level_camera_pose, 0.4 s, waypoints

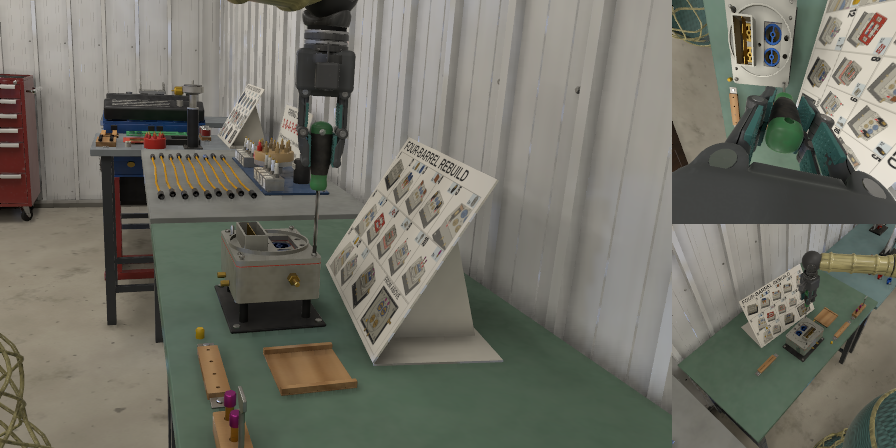R -15 142 947, 0 100 -1, 99 0 10, 31. Base. Camera 413, 1 26 97, 100 -6 0
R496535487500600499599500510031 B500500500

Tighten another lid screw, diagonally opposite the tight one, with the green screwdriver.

R496536487500600500574500433000
